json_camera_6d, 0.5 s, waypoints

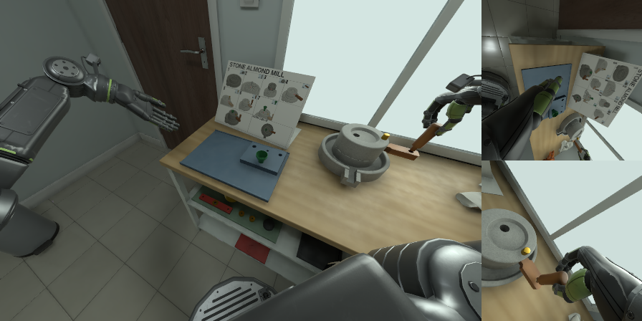R 575 -97 474, 21 72 66, 17 -69 70, 23, tips 15 28 125, 24 65 125, 6 66 125, -10 43 56, -22 42 51. L -209 -191 490, 96 -23 16, 3 -49 -87, 30, tips 56 -104 75, 27 -144 97, 4 -154 102, -18 -145 97, -40 -124 85. Base. Camera 475, 0 -70 -71
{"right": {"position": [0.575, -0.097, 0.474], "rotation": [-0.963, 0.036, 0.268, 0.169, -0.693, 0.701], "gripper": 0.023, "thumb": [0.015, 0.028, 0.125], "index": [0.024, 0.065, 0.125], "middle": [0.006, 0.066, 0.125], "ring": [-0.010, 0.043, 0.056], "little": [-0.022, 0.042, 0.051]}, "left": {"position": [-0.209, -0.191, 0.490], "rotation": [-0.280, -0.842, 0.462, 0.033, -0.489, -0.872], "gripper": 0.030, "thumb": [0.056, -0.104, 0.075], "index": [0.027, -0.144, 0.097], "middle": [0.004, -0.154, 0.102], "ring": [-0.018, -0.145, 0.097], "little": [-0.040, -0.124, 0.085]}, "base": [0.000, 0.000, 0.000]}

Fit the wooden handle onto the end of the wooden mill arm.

{"right": {"position": [0.574, -0.089, 0.482], "rotation": [-0.963, 0.035, 0.266, 0.169, -0.691, 0.703], "gripper": 0.008, "thumb": [0.016, 0.042, 0.121], "index": [0.023, 0.059, 0.123], "middle": [0.006, 0.058, 0.123], "ring": [-0.010, 0.044, 0.056], "little": [-0.021, 0.041, 0.051]}, "left": {"position": [-0.209, -0.191, 0.490], "rotation": [-0.280, -0.842, 0.462, 0.032, -0.489, -0.872], "gripper": 0.030, "thumb": [0.056, -0.104, 0.074], "index": [0.026, -0.143, 0.097], "middle": [0.004, -0.154, 0.102], "ring": [-0.018, -0.145, 0.097], "little": [-0.040, -0.124, 0.084]}, "base": [0.000, 0.000, 0.000]}
